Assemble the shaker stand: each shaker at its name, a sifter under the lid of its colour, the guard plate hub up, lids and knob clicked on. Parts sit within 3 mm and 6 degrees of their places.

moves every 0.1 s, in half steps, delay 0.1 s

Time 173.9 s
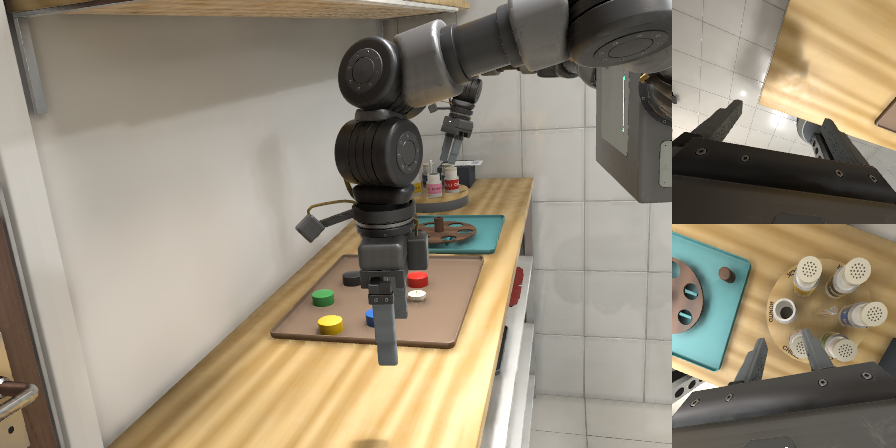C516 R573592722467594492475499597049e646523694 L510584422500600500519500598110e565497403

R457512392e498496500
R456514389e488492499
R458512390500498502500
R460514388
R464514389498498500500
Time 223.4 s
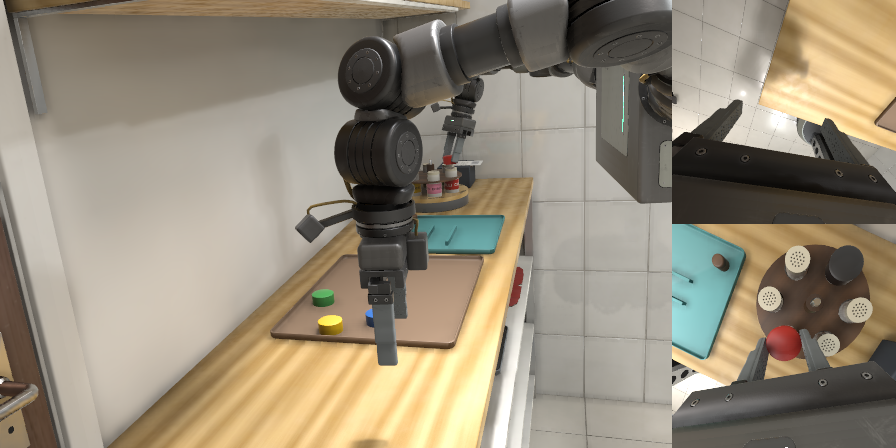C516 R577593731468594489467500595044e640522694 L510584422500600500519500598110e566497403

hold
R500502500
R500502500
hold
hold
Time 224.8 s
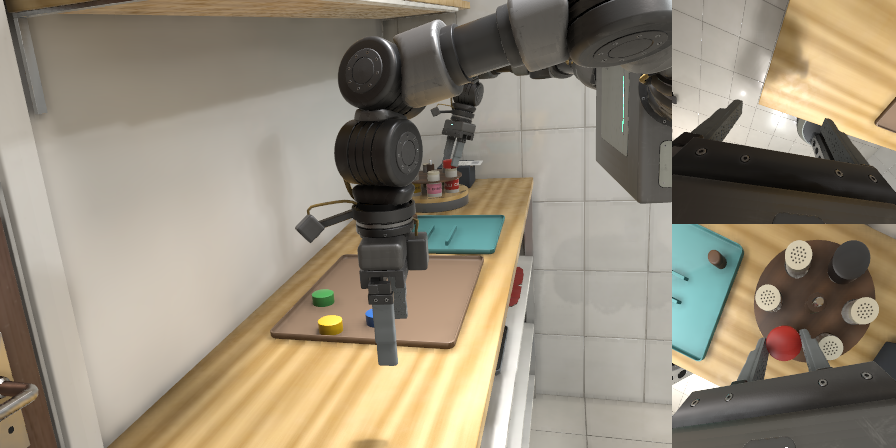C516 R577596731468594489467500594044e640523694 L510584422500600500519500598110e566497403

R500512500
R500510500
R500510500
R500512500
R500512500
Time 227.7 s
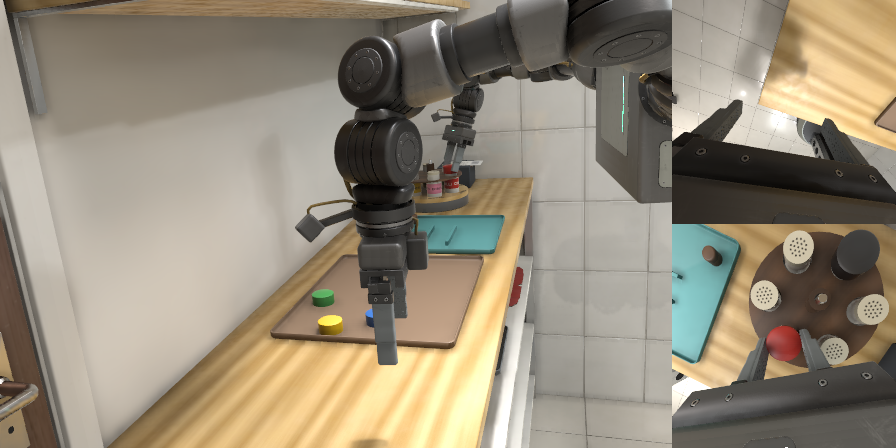C516 R577600731468594488467500594044e640524694 L510584422500600500519500598110e566497403

R502506500
R502506500
R502502500500500500510
hold
hold
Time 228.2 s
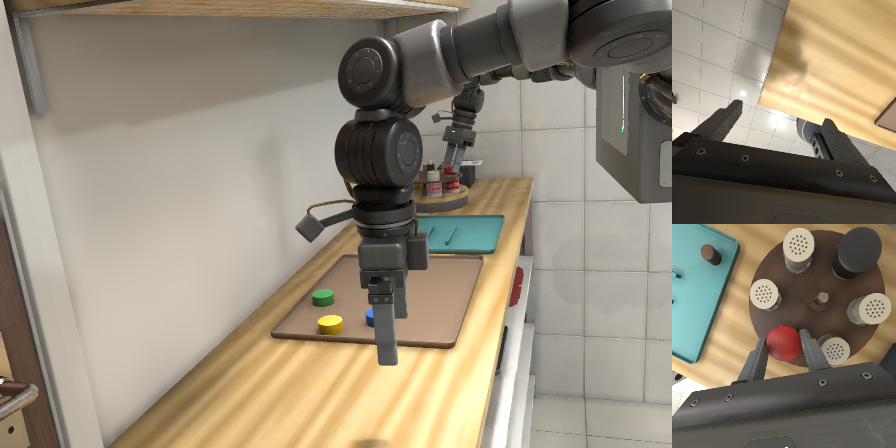C516 R577600731467594489467500594051e640524694 L510584422500600500519500598110e566497403

hold
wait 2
R500480498
R499460496500500500505
R493452484
R487458466
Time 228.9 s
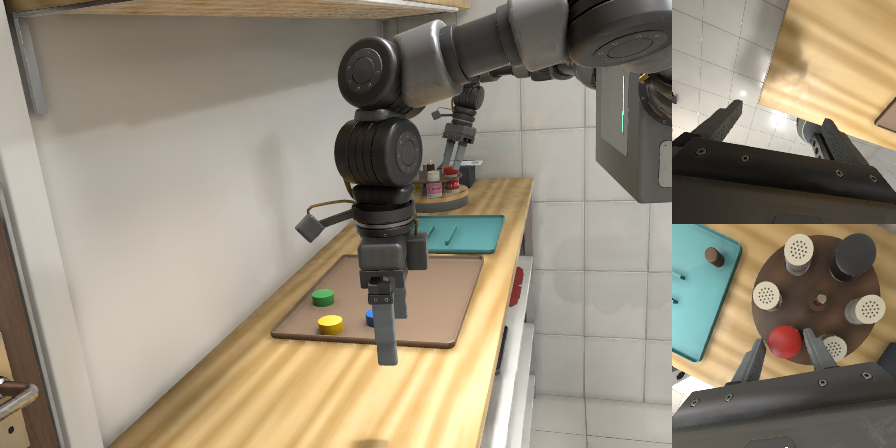C516 R577597731468594489467500594054e640523694 L510584422500600500519500598110e566497403

R478474435
R467492410
R463504393
R462510391
R459512386
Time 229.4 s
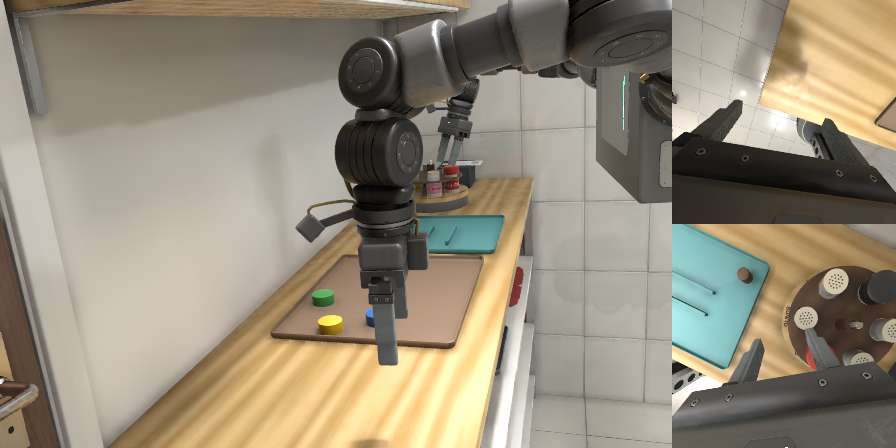C516 R571592714468594489467500594059e647523694 L510584422500600500519500598110e566497403

R460514388
R460514388e478494499
R459516386e466492498
R459516386e455494498
R462516389e444498493
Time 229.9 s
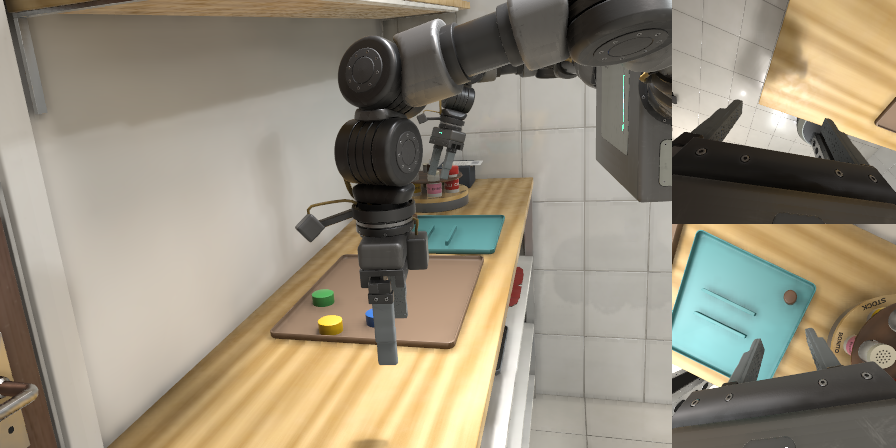C516 R560595685468594489467500594059e643523694 L510584422500600500519500598110e565497403

R460512388e434496491
R460514388e425496487
R460514388e420496483
R462514391e411496475
R460514388e406496470
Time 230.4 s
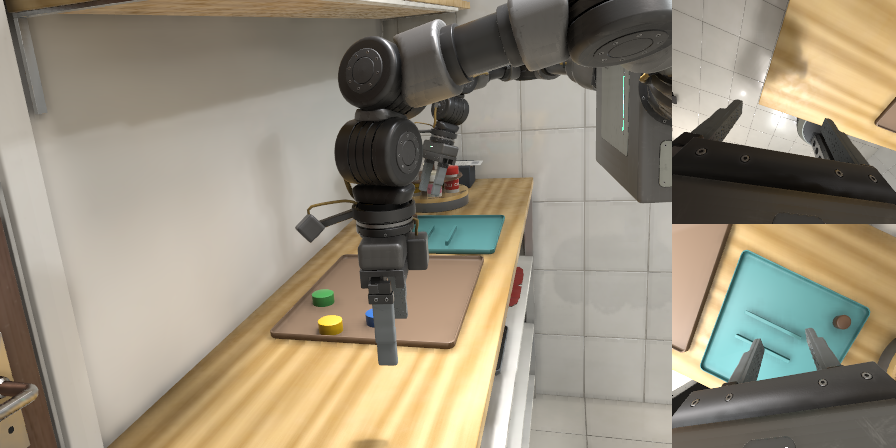C516 R550599656468594489467500594059e625522691 L510584422500600500519500598110e565497403

R462514389500500500500e398500460
R462514389e398502454
R460514388e398500446
R462516391e399502438
R460514388e400504428
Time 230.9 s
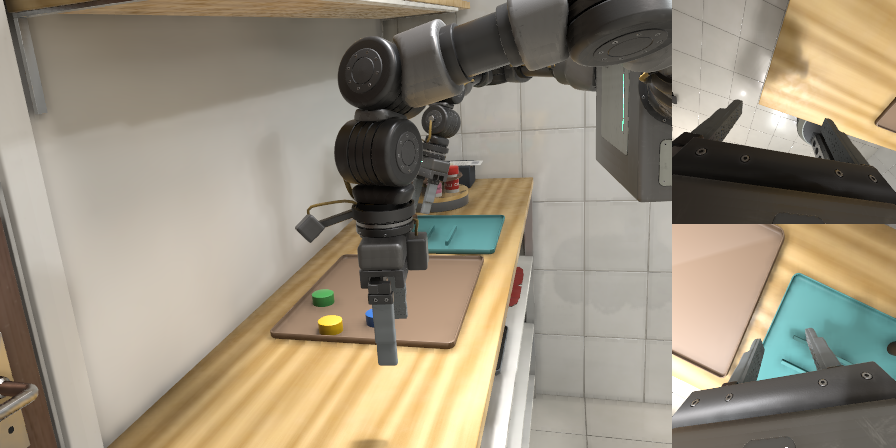C516 R540603628468594489467500594059e600522681 L510584422500600500519500598110e565497403

R460512390e407504423
R462514391e411506416
R460512388
R462514389
R462514391
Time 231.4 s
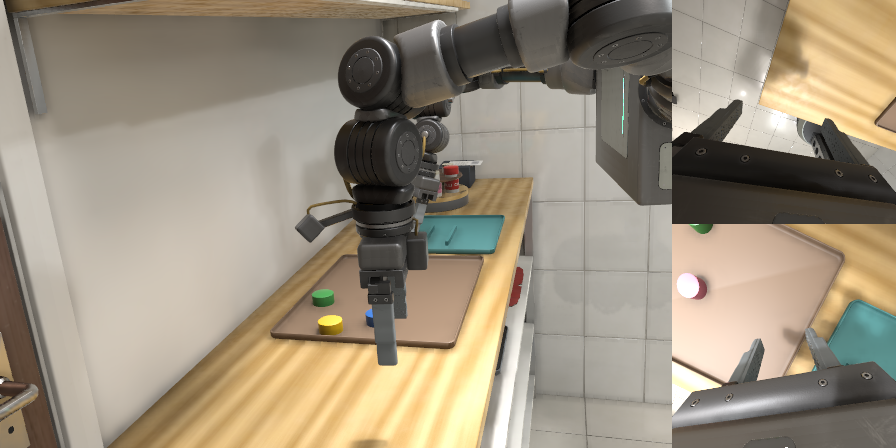C516 R529606599468594489467500594059e575523660 L510584422500600500519500598110e566497403

R462514389
R460514388e443508392
R462514391e451508394
R463512395e460508396
R467514404
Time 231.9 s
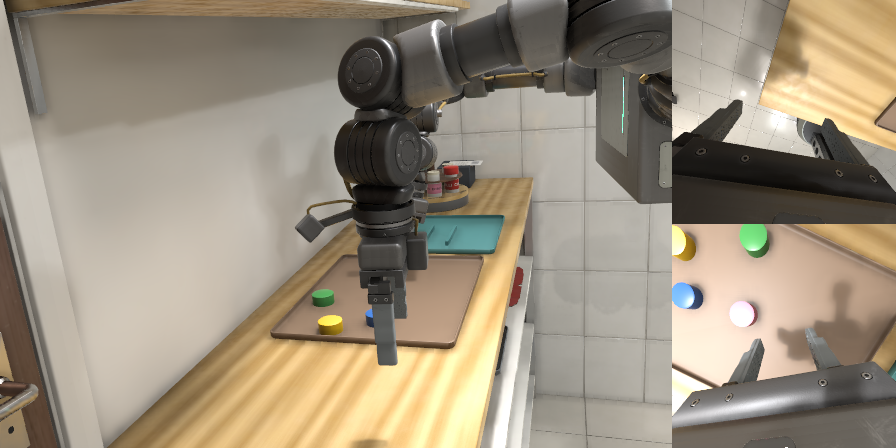C516 R519610571468594489467500594059e560526633 L510584422500600500519500598110e566497403

R474516424
R482522445
R488524471
R494522490
R500516500
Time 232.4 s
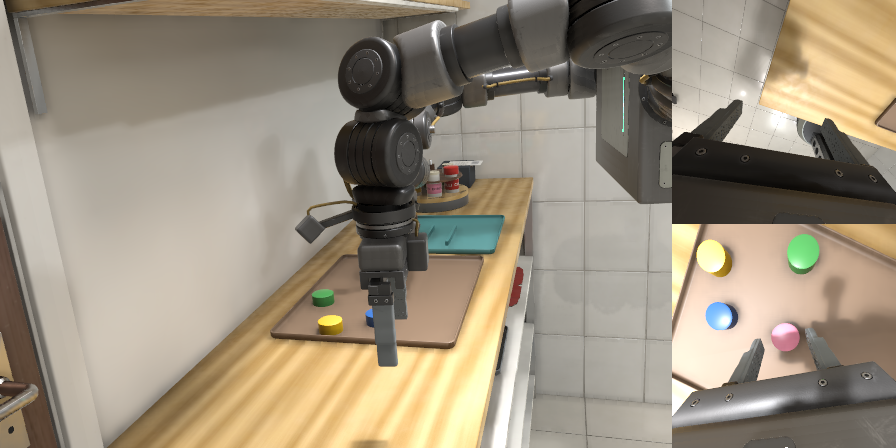C516 R513615553468594489467500594059e555531615 L510584422500600500519500598110e566497403

R502510500
R500504500
hold
hold
hold
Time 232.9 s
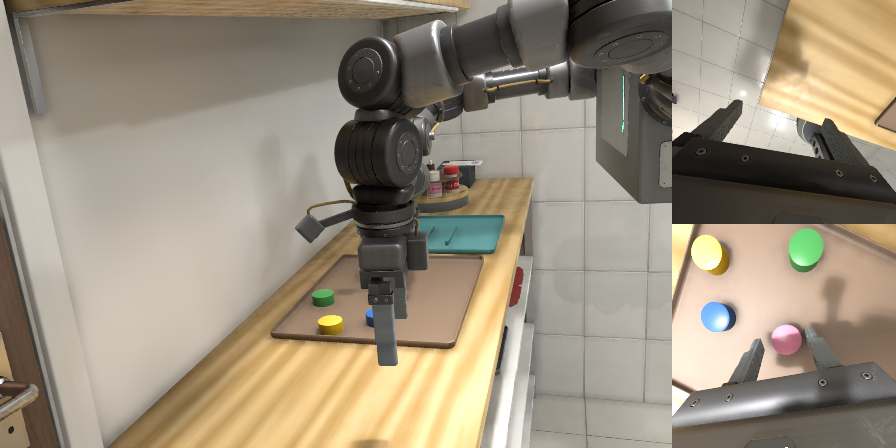C516 R513618552468594489467500594059e555533614 L510584422500600500519500598110e566497403

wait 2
R500504502
R500512502
R500522502
R501528502
R501524502
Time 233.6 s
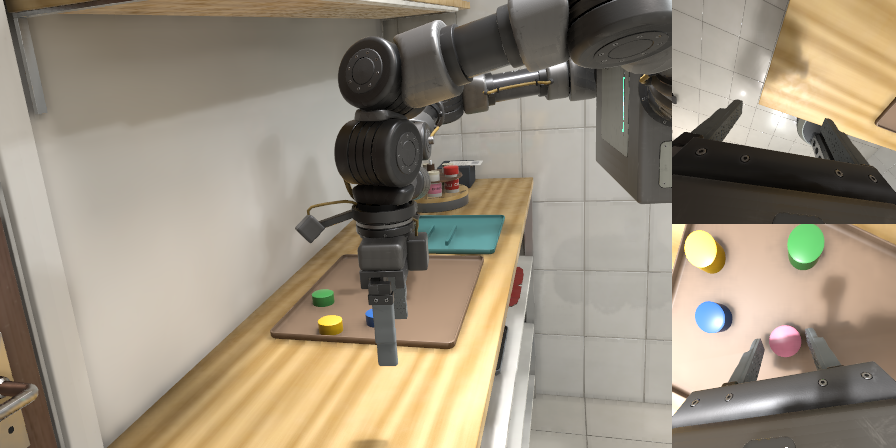C516 R512621553468594489467500594059e555534614 L510584422500600500519500598110e566497403

R500516502
R500508500
hold
R500502500
R500502500500500500460
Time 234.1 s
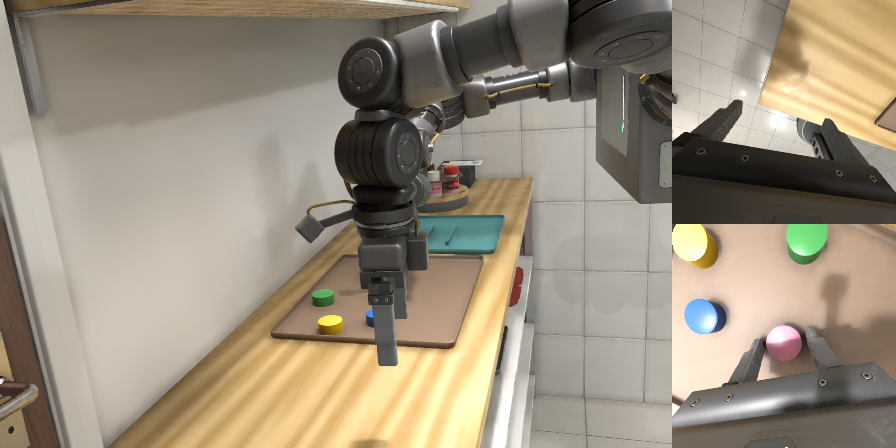C516 R513624553468594489467500594059e555537614 L510584422500600500519500598110e566497403

R500502500500500500460
R500500500500500500460
R502498500500500500460
R502498500500500500490
R500500502500500500490
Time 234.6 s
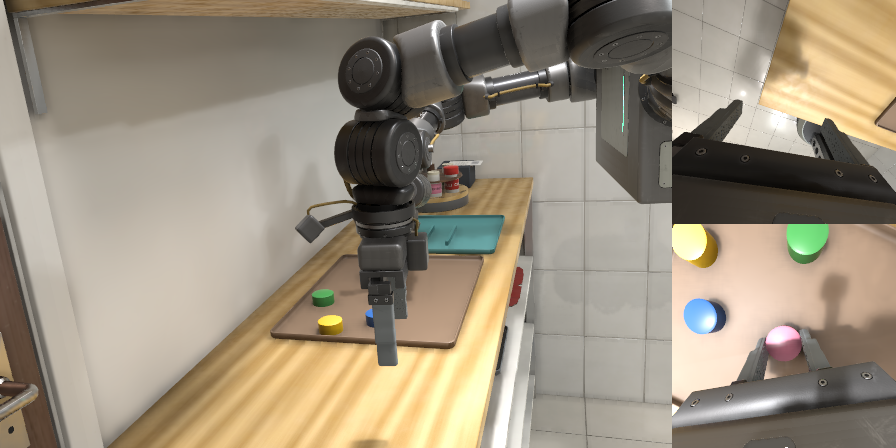C516 R513624553468594489467500594044e555537614 L510584422500600500519500598110e566497403

R500500502500500500490
hold
hold
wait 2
R500482502e498482500
R503464507e498468508
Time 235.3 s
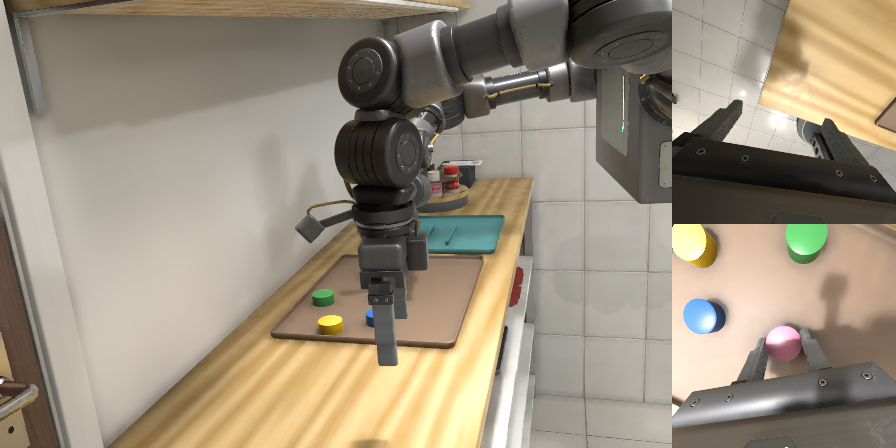C516 R513624553468594489467500594044e555537614 L510584422500600500519500598110e566497403

R507456524500502500500
R514462546500506500500
R522470575500510500500
R529480597500512500500
R532482612500512500500e532480602
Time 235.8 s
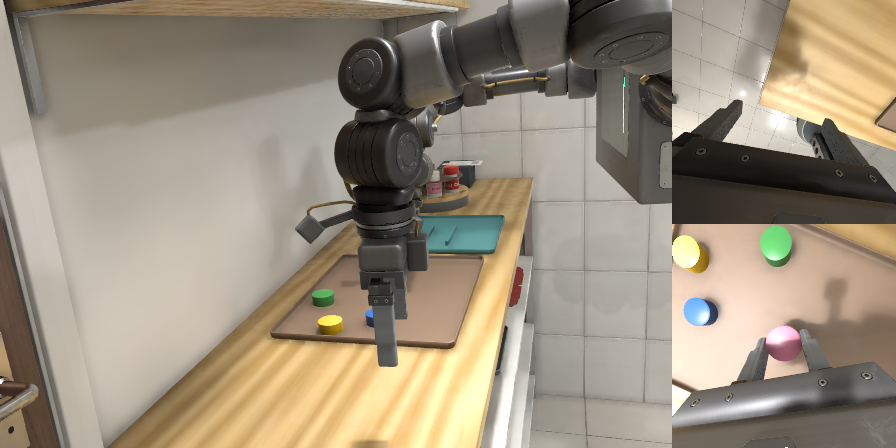C516 R516615564467594491472500596044e556530623 L510584422500600500519500598110e566497403

R533482614500512500500e538478603
R533482614500514498500e545482599
R533484614500514498500e552486596 Le500502500
R533482614500514500500e556484593
R533484612500512500500e567486591
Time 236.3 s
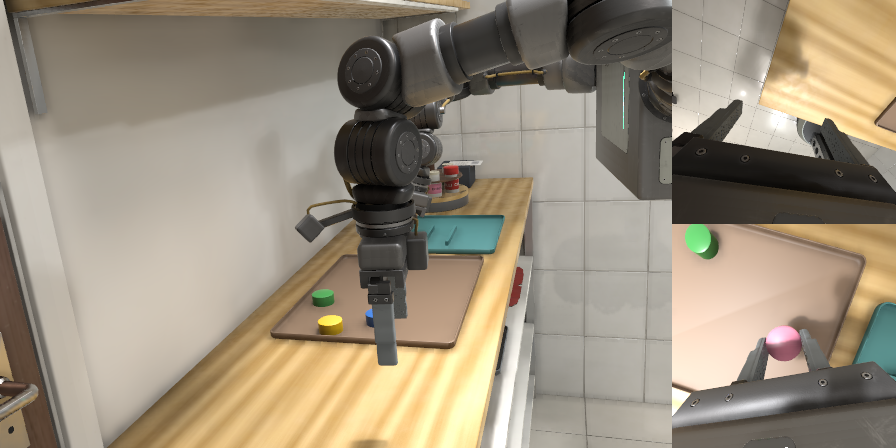C516 R524610593466594494483500599044e567526649 L510585422500600500519500598110e565496403

R532478612500512500500
R533482614500514498500
R533482612500514498500
R532482612500514500500
R532482612500514500500e587486565
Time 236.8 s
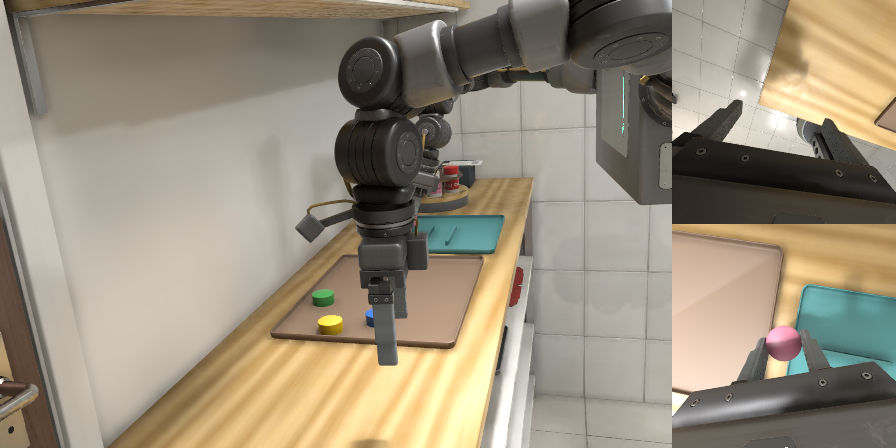C516 R533605622466594498495500600044e586523671 L510584422500600500519500598110e566497403

R533482612500514500500
R533482612500512500500
R533480614500512500500
R531480614502514500500
R533482614502514499500e579494531
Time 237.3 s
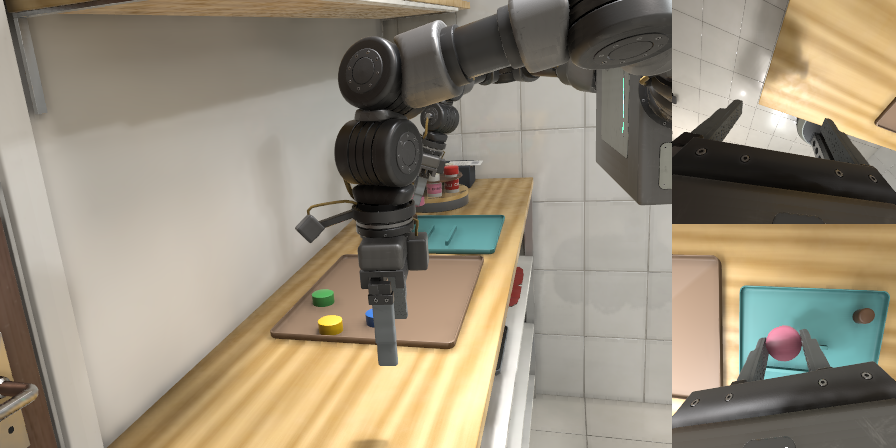C516 R541601652466594502506501600044e609522686 L510584422500600500519500598110e566497403

R532482612500514498500e578492526
R533482614500514500500
R535484613500514500500
R533482612502514500500
R533482612502514500500
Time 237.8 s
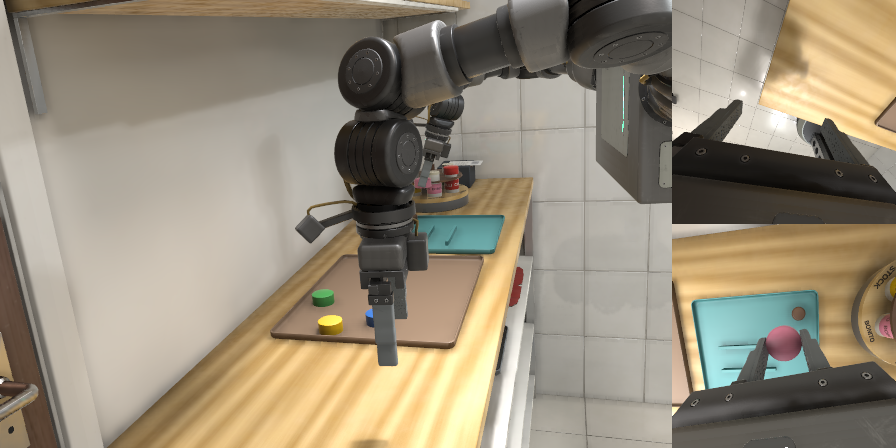C516 R550596681466594506518500598044e629521692 L510584422500600500519500598110e566497403

R532480612500514500500
R532480612500514500500
R532482610500512500500
R531484606502512500500
R528486593502512499500
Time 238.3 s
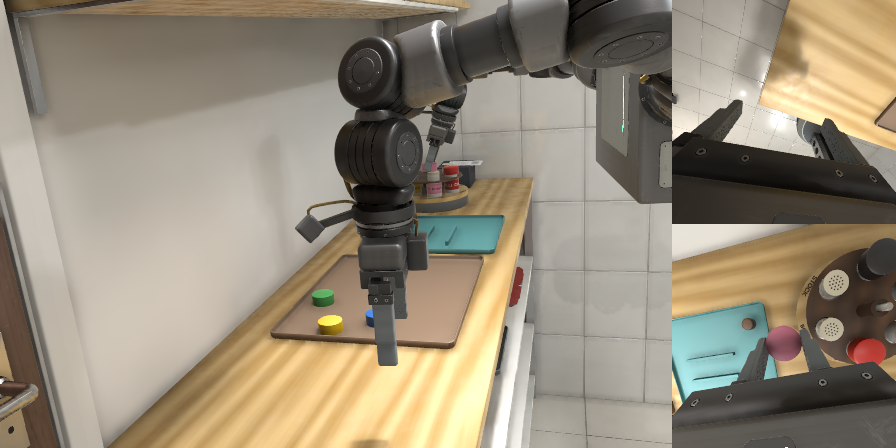C516 R558591709467594509529501596044e640523694 L510584422500600500519500598110e566497403

R521496570502510499500
R512506548502506500500e499492498
R506516526502504500500e500496500
R502518511
R501518502
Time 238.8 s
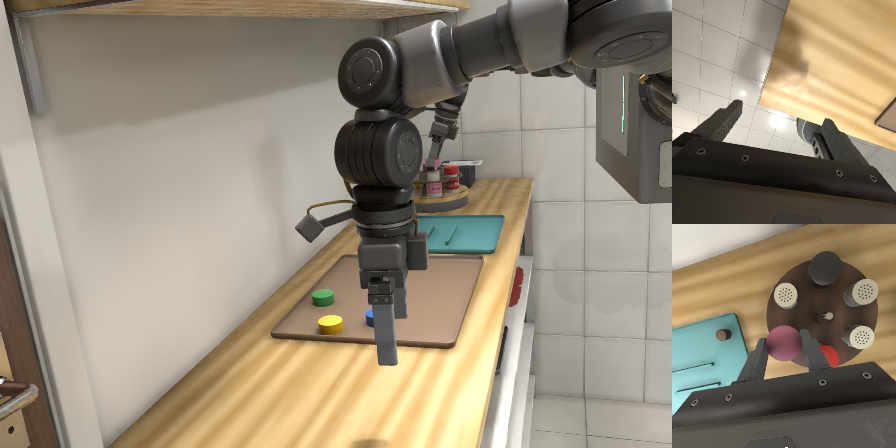C516 R562592723468594512535500594044e641522694 L510584422500600500519500598110e566497403

R500512500
R500506500
R500504500
hold
hold
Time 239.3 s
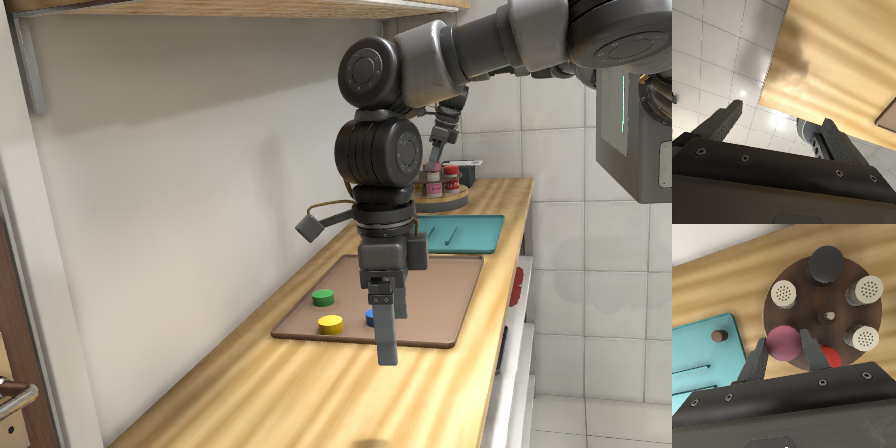C516 R562595724468594512535500594044e641523694 L510584422500600500519500598110e566497403

R500500498
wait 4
R500502500
R500504500
R500506500
R500508500
R500510500
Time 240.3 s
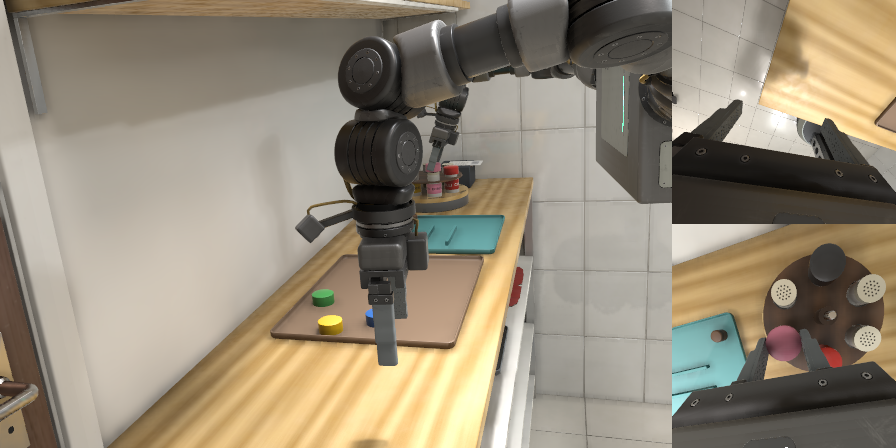C516 R562596724468594512535500594044e641523694 L510584422500600500519500598110e566497403

R500512500
R502510500
R502510500
R500510500
R500512498
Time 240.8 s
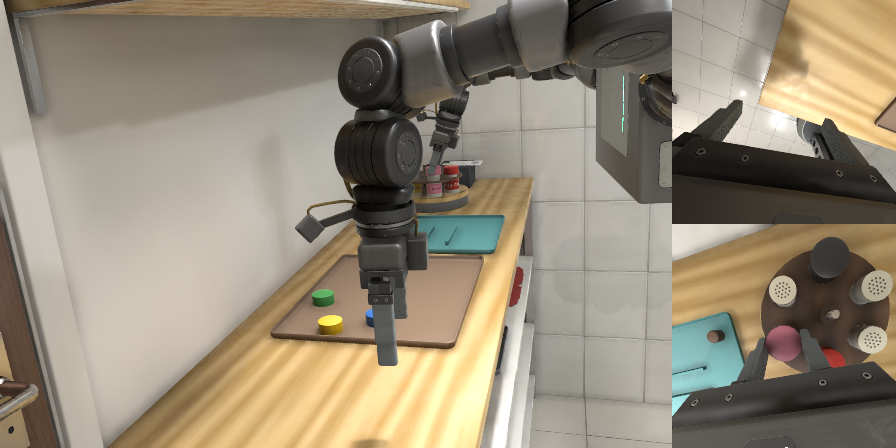C516 R563598724468594512535500594044e641524694 L510584422500600500519500598110e566497403

R500510500
R500508500
hold
hold
hold
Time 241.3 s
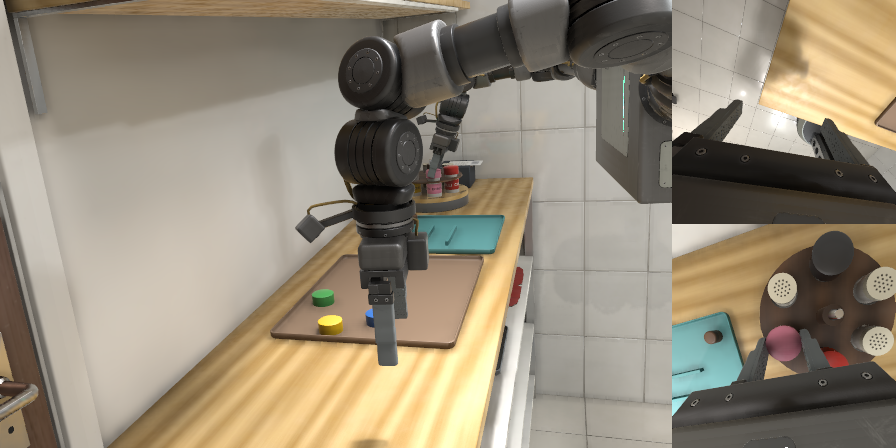C516 R562600724468594513535500594044e641524694 L510584422500600500519500598110e566497403

R500508500
R500512500
R500516500
R500518500
hold
hold
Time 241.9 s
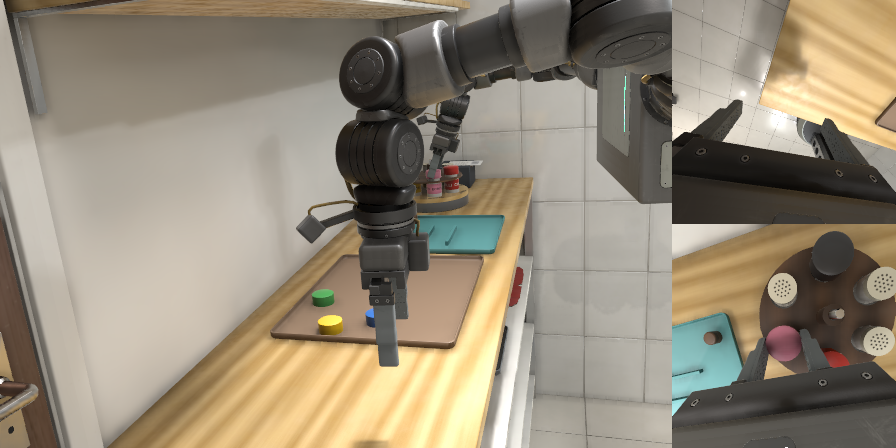C516 R562601724467593513536499593044e641525694 L510584421500600500519500598110e566497403

hold
R502508500
R502500500
R502494500
R500492498
R500492498
R500494498
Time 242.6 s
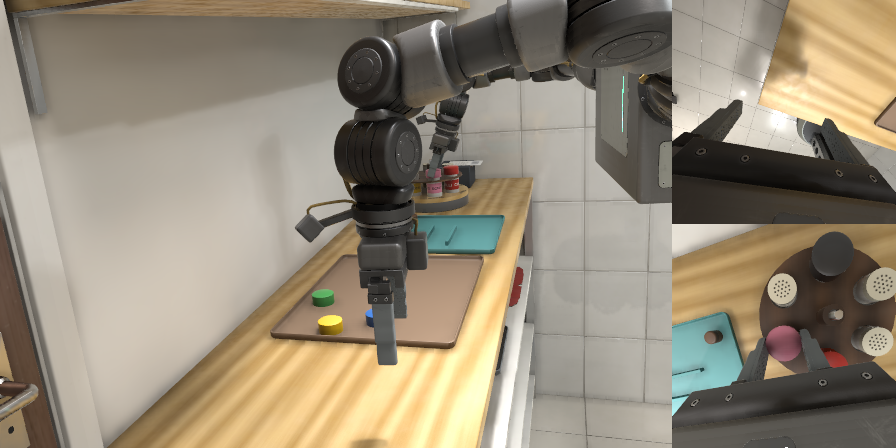C516 R562600724468594512535500594044e641524694 L510584422500600500519500598110e566497403

hold
hold
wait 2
R500502498
R500506500
R500506500
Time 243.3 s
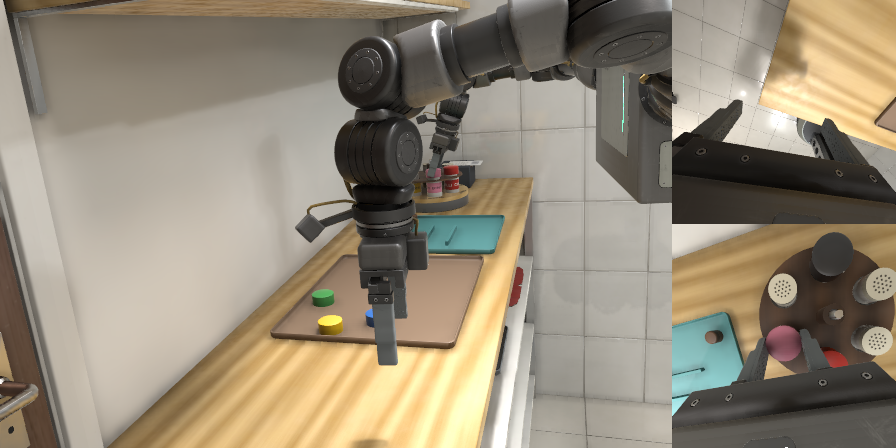C516 R562600724468594512535500594044e641524694 L510584422500600500519500598110e566497403

R502502500500500500510
hold
hold
hold
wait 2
R500480500
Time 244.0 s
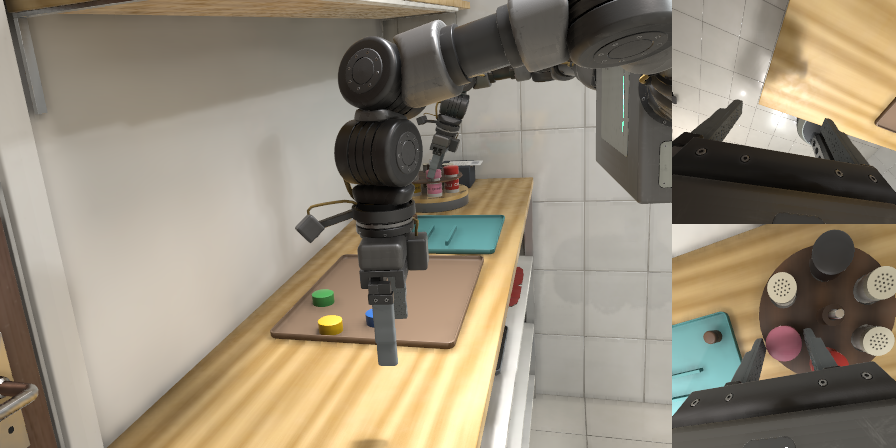C516 R563601724468594512535500594054e641524694 L510584422500600500519500598110e566497403

R499462498500500500505
R493450486500498500500
R486456470
R472472444500494500500
R461492419500492500500
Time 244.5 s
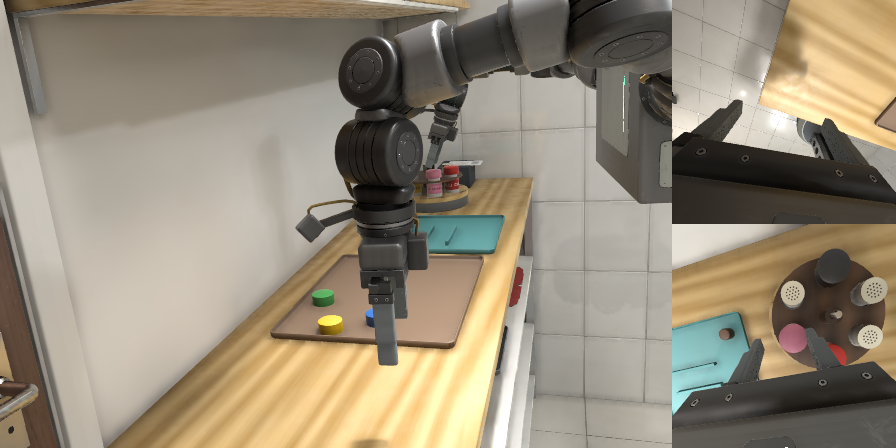C516 R561591720468594512534500594059e641522694 L510584422500600500519500598110e566497403

R453504403500490500500
R451510394498488500500e460492495
R449512392498488500500e451486491
R449514394500488500500e443488489
R450514396500488500500e438496486
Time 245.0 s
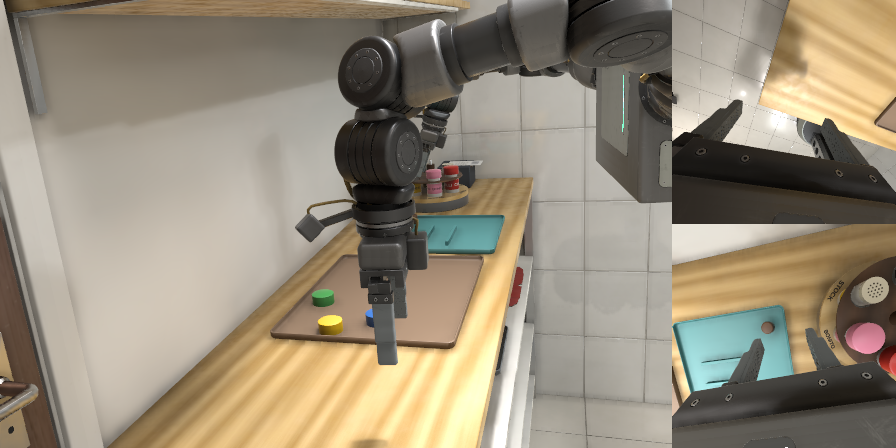C516 R548593694467594509525500597059e632520693 L510584422500600500519500598110e565497403

R449512394498488500500e430498482
R451516394498488500500e429502479
R449514394500488500500e422500474
R449514394500490500500e421500469
R451516394500490500500e422504465
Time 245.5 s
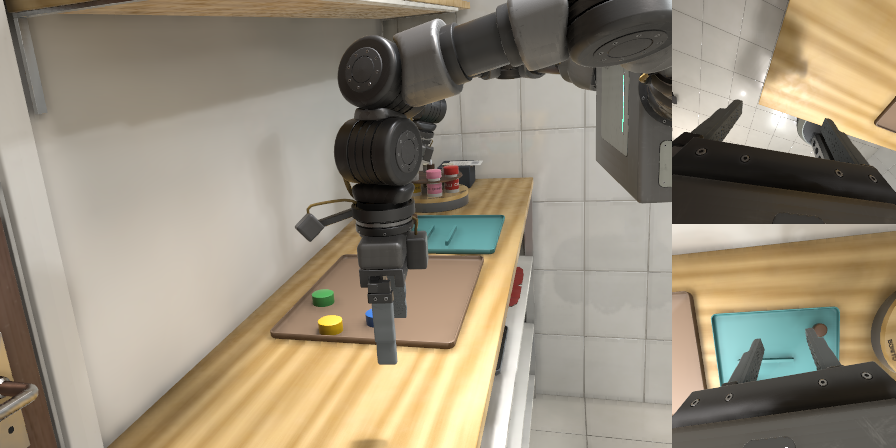C516 R535597667466594506515499599059e615520688 L510584422500600500519500598110e565497403

R451514394500488502500e419502459
R449514394500488502500e417502452
R451514394498488500500e416502446
R449514394498488500500e421502443
R449514394500488500500
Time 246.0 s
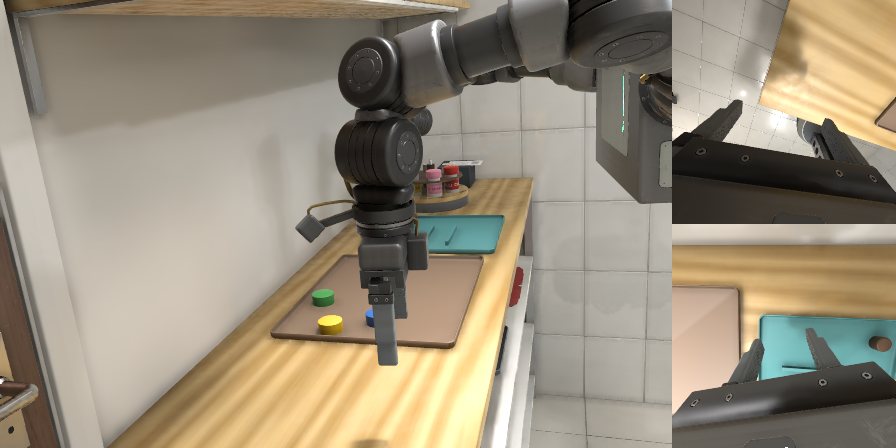C516 R522601640466594502506500600059e594520677 L510584422500600500519500598110e566497403

R451514394500490500500
R451512394500490500500
R450514396500490502500
R450514396500488502500
R451514394500488500500e442508415
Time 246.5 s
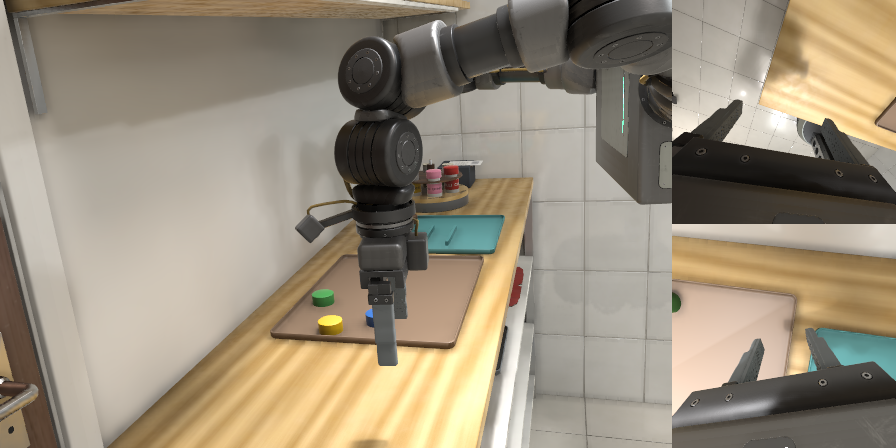C516 R509604613466594499496500600059e574523658 L510584422500600500519500598110e566497403

R451514394500488500500e444504407
R451514394500488500500e447508401
R451516394500490502500e455512401
R449512394500490502500
R452514397500488500500
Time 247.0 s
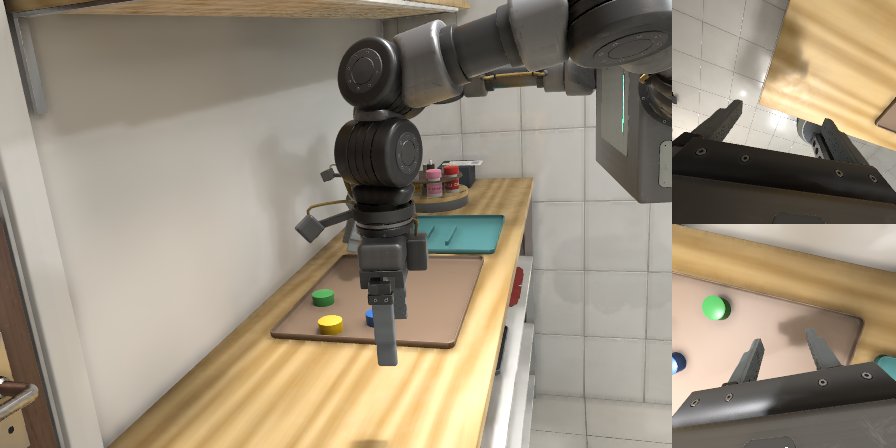C516 R496608585466594495486500599059e560525634 L510584422500600500519500598110e566497403

R452512397500488500500
R453512401500490502500
R457514410500492502500
R467518431500492502500
R474522451
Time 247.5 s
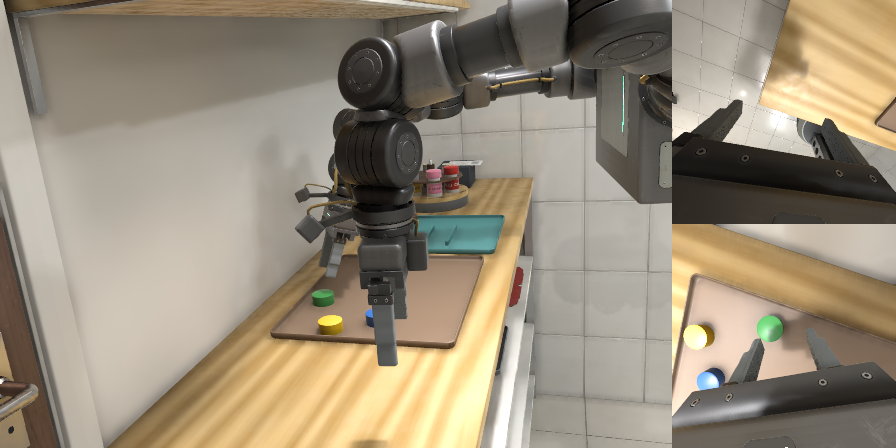C516 R484612560467594492477500597059e553530605 L510584422500600500519500598110e566497403

R485524474
R494522490
R500516500
R501512502
hold
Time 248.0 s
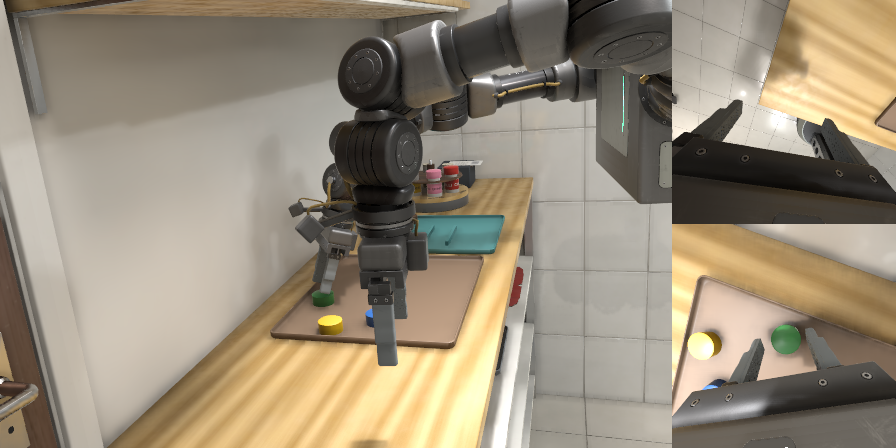C516 R481617555467594491476500597059e554535593 L510584422500600500519500598110e566497403

hold
hold
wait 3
R500504500
R500512500
R500522500
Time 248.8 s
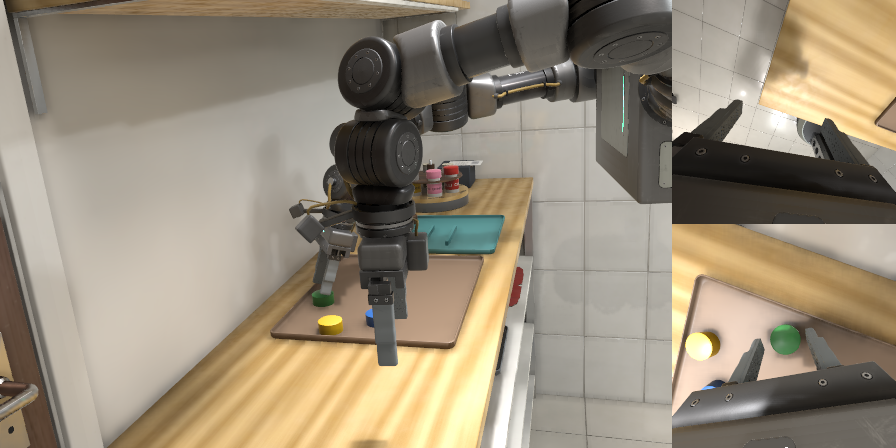C516 R481618555467594491476500597059e554535593 L510584422500600500519500598110e566497403

R500526502500498500500
R500522500
R500516500
R500508500
R500506500
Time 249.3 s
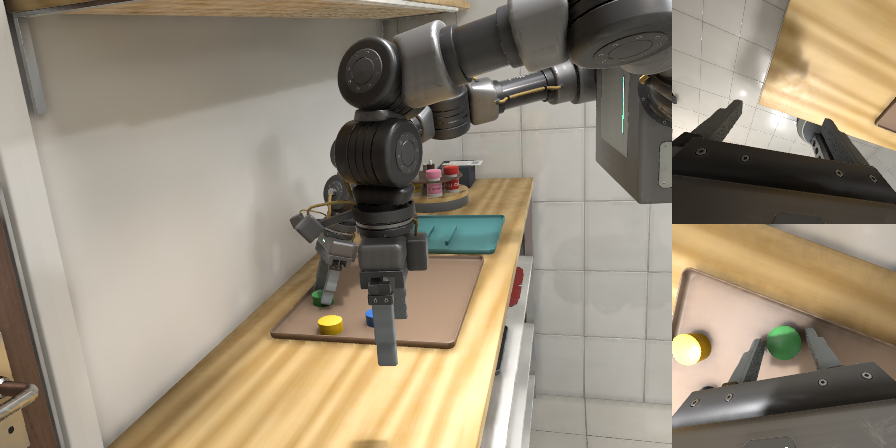C516 R481623555467594491475500597059e554539592 L510584422500600500519500598110e566497403

hold
hold
hold
R502500500500500500460
R502500500500500500460
R500500500500500500460
